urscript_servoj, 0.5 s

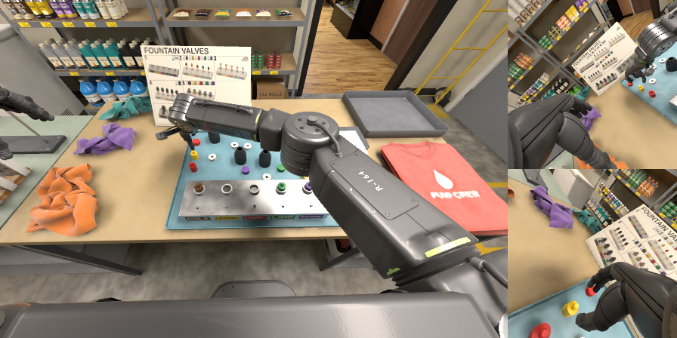R joints 84 -15 -93 52 59 -57 48, 577 212 87, 0 0 -100, 88 48 0, 43, tips 12 11 105, 20 67 106, 5 67 106, -9 33 56, -18 33 50. L joints 45 114 -24 124 103 -65 24, 382 402 307, 0 0 -100, -100 0 0, 81, tips 13 10 103, 18 -89 104, 3 -89 105, -11 -90 102, -24 -88 86. Torso joints 665. Base. Head -1 53. Camera 127 1 527, 60 -2 -80, -2 -100 0
servoj([1.4575, -0.2532, -1.6193, 0.9158, 1.0350, -1.0023, 0.8295]) # right
rq_move(119) # right
set_thumb([0.012, 0.011, 0.105]) # right
set_index([0.020, 0.067, 0.106]) # right
set_middle([0.005, 0.067, 0.106]) # right
set_ring([-0.009, 0.033, 0.056]) # right
set_little([-0.018, 0.033, 0.050]) # right
servoj([0.7863, 1.9888, -0.4146, 2.1570, 1.7974, -1.1373, 0.4203]) # left
rq_move(0) # left
set_thumb([0.013, 0.010, 0.103]) # left
set_index([0.018, -0.089, 0.104]) # left
set_middle([0.003, -0.089, 0.105]) # left
set_ring([-0.011, -0.090, 0.102]) # left
set_little([-0.024, -0.088, 0.086]) # left
set_torso([0.665])
set_base([0.000, 0.000, 0.0000])
set_head([-0.0244, 0.9244])

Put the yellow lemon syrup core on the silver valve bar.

servoj([1.3348, -0.2840, -1.6251, 0.8304, 0.9360, -0.9302, 0.8170]) # right
rq_move(165) # right
set_thumb([0.012, 0.020, 0.103]) # right
set_index([0.020, 0.059, 0.105]) # right
set_middle([0.005, 0.059, 0.104]) # right
servoj([0.7874, 1.9895, -0.4176, 2.1587, 1.7964, -1.1352, 0.4208]) # left
